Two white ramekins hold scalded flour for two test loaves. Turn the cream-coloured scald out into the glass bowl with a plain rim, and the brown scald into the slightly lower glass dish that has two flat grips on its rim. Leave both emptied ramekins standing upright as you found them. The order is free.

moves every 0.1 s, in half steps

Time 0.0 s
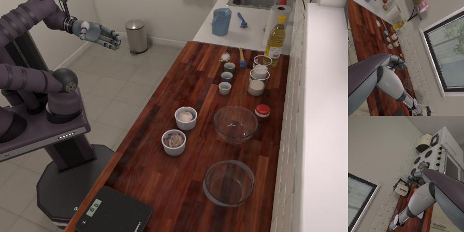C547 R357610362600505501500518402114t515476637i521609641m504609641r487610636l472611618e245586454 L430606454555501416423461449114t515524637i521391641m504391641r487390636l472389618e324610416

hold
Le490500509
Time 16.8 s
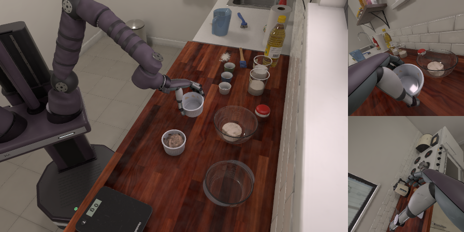C547 R357610362600505501500518402114t515476637i521609641m504609641r487610636l472611618e244586454 L511678437540590481424520438091t515509641i521403641m504402641r487406636l472402621e408585478

L470544505467464508500
L474552504469466507500
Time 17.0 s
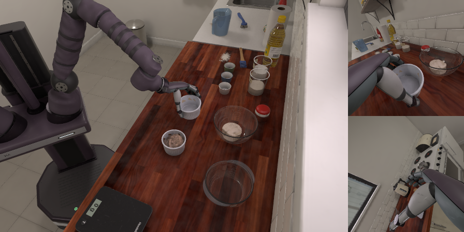C547 R357610362600505501500518402114t515476637i521609641m504609641r487610636l472611618e244586454 L509681437540589477431512429091t515509641i521403641m504402641r487406636l472402621e409585478

L478558503472470504500
L482566504480478503500
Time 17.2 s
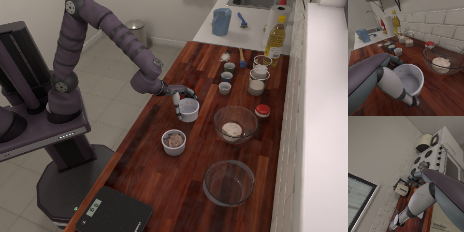C547 R357610362600505501500518402114t515476637i521609641m504609641r487610636l472611618e244586454 L507686437540587473437505422091t515509641i521403641m504402641r487406636l472402621e411586478

L488568503488486503500e543528506
L492560502
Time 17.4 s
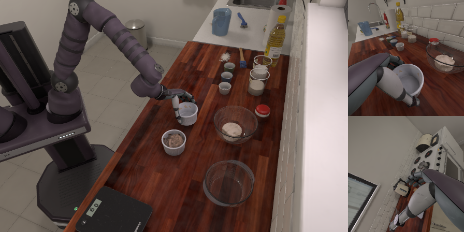C547 R357610362600505501500518402114t515476637i521609641m504609641r487610636l472611618e244586454 L506691437541586471441501419091t515509641i521403641m504402641r487406636l472402621e414588478

L496548501t499483502i499514500m500506499
L498532500t500494501i500505500m500502500r500501500
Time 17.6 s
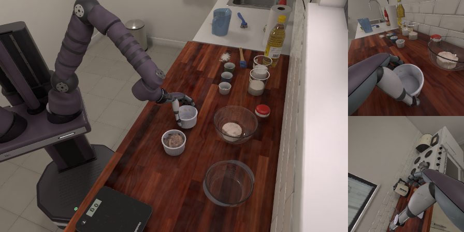C547 R357610362600505501500518402114t515476637i521609641m504609641r487610636l472611618e245586454 L506696437541587471442500418091t515509641i521403641m504402641r487406636l472402621e417591479

L498518499t500501500i500499500m500499500r500499500l500499500
Lt500504500i500497500m500497500r500497500l500497500
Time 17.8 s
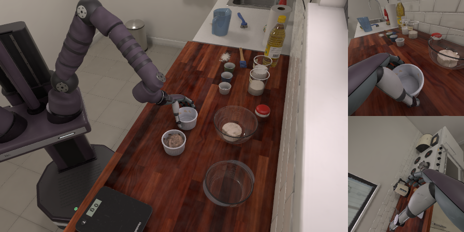C547 R357610362600505501500518402114t515476637i521609641m504609641r487610636l472611618e245586454 L506698437541586471442500418093t515510641i522402641m504401641r487406636l472402621e419592479

Li500497500m500497500r500497500
Ll500497500
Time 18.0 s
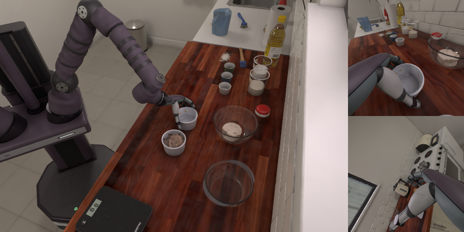C547 R357610362600505501500518402114t515476637i521609641m504609641r487610636l472611618e245586454 L506699437541587471442500418099t515514641i522400641m504399641r487403636l472400621e419592479

L499500502
hold
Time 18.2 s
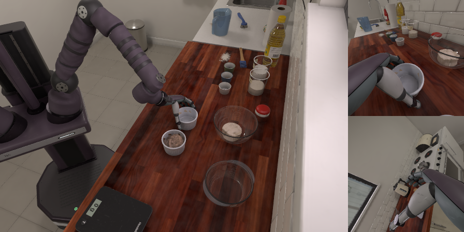C547 R357610362600505501500518402114t515476637i521609641m504609641r487610636l472611618e245586454 L506699437541587471442500418100t515514641i522399641m504398641r487403636l472398621e419592479

Li499500501
hold
hold
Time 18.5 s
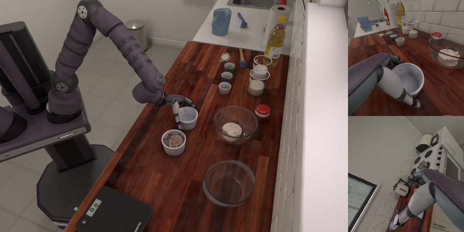C547 R357610362600505501500518402114t515476637i521609641m504609641r487610636l472611618e245586454 L506699437541587471442500418101t515513641i521398642m504398641r487403636l472398621e419592479

L489480505t500509497i499494500m500493500r500488500l500493499
L478458513t500512496i500492499
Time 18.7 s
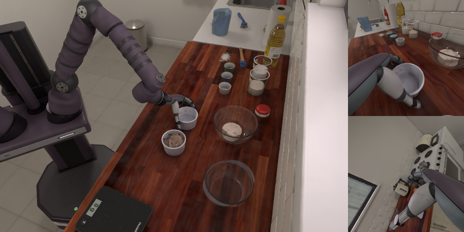C547 R357610362600505501500518402114t515476637i521609641m504609641r487610636l472611618e245586454 L505698438541587471442500418108t515517640i521394642m504395641r487396637l472393620e419591479

L464428521t500512496i500492498m500494499r500490499
L452410522500498498500t500505498i500497499l500497499
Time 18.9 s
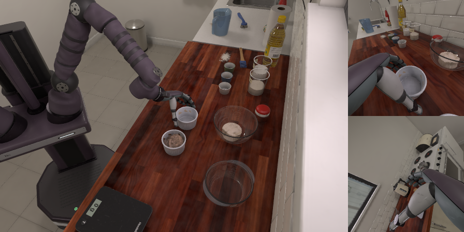C547 R357610362600505501500518402114t515476637i521609641m504609641r487610636l472611618e245586454 L503692439541586471442500418114t515525637i521389641m504391641r487391636l472393620e413588479

L435408495497496497500t500501500i500500499
L425418460497492495500
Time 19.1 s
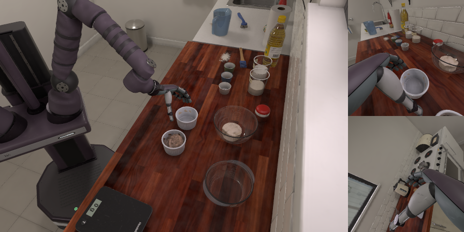C547 R357610362600505501500518402114t515476637i521609641m504609641r487610636l472611618e245586454 L498685440542586471443500418114t515525637i521390640m504391640r487390636l472389618e404583478

L418440423494490493500i500501500
L419458402494486491500
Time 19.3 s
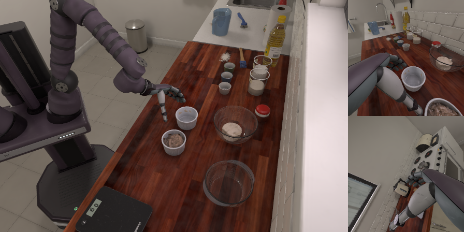C547 R357610362600505501500518402114t515476637i521609641m504609641r487610636l472611618e245586454 L491680433545584471446500416114t515525637i521390640m504391640r487390636l472389618e399581477

L425474390494486491500l500501501
L431486389494486491500
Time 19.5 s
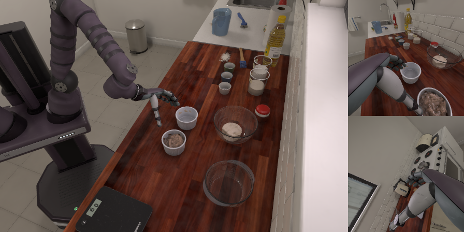C547 R357610362600505501500518402114t515476637i521609641m504609641r487610636l472611618e245586454 L485678424548583472450500414114t515525637i521390640m504391640r487390636l472389618e399581476

L445498398496490493500l501500500
L459506415497492495500l500499500
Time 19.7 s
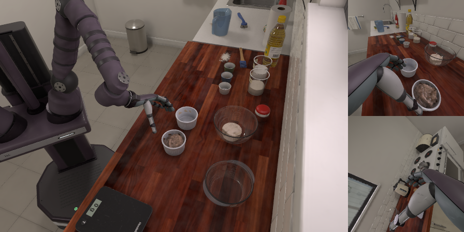C547 R357610362600505501500518402114t515476637i521609641m504609641r487610636l472611618e245586454 L481677416551582472452500412114t515525637i521390640m504391640r487390636l472390619e404583475

L476508444
hold
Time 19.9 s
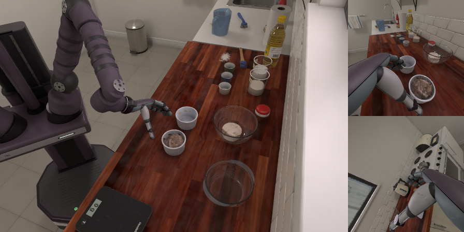C547 R357610362600505501500518402114t515476637i521609641m504609641r487610636l472611618e245586454 L479678412552581473454500411114t515525637i521390640m504391640r487390636l472389618e409585474

hold
hold
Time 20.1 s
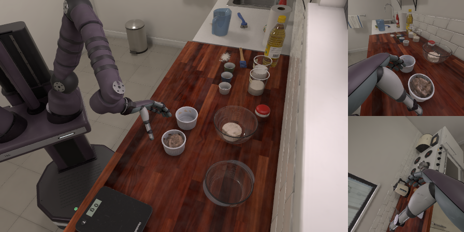C547 R357610362600505501500518402114t515476637i521609641m504609641r487610636l472611618e245586454 L479678411552581473454500411114t515525637i521390640m504391640r487390636l472389618e411586473

L498498500
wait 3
L500500502
hold
hold
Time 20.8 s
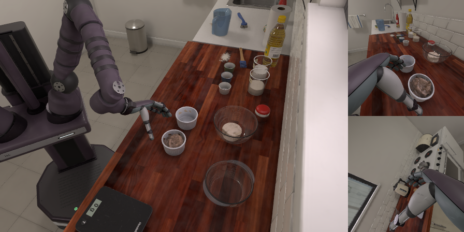C547 R357610362600505501500518402114t515476637i521609641m504609641r487610636l472611618e245586454 L479679411552581472453500411114t515525637i521390640m504391640r487390636l472389618e411586473

L519526492e544524496
L537552481
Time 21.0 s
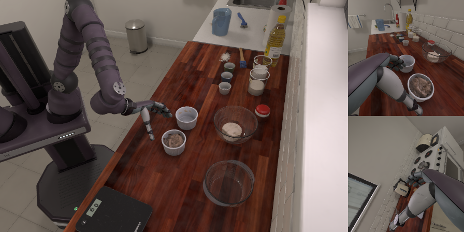C547 R357610362600505501500518402114t515476637i521609641m504609641r487610636l472611618e245586454 L480680411552581473453500411114t515525637i521390640m504391640r487390636l472389618e412587473

L549574474
L553578471
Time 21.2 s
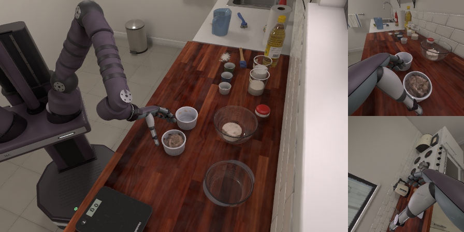C547 R357610362600505501500518402114t515476637i521609641m504609641r487610636l472611618e244586454 L485686408552581473454500411114t515525637i521390640m504391640r487390636l472389618e420592472

L545572475500502498500
L538562479t500496502i500505500m500504500r500504500l501504502
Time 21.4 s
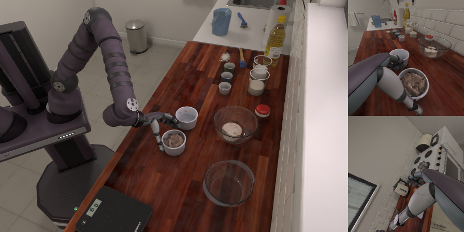C547 R357610362600505501500518402114t515476637i521609641m504609641r487610636l472611618e244586454 L489692406552581472453500412114t515525637i521391640m504391640r487390636l472389618e427597470

L529548485t500492503i500505501m500503500
L523536486t500496501i500504500m500504500
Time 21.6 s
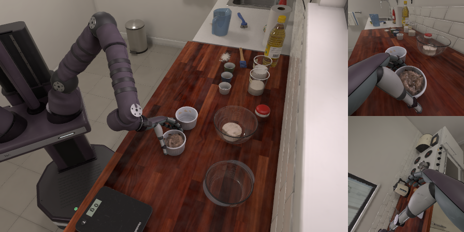C547 R357610362600505501500518402114t515476637i521609641m504609641r487610636l472611618e244586454 L491696405552581472453500412111t515520639i521395641m504394640r487394636l472392620e431600468

L513522493l500501501
hold
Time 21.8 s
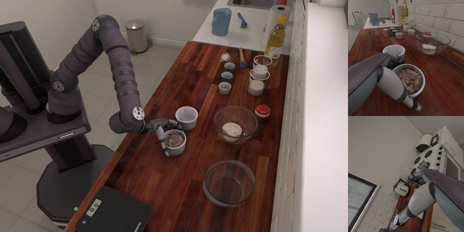C547 R357610362600505501500518402114t515476637i521609641m504609641r487610636l472611618e244586454 L493698404552581472453500412109t515520639i521396641m504395640r487394636l472392620e433603467

L500502500t500501500
Lt500494501i500506500m500506500r500507500l500505501
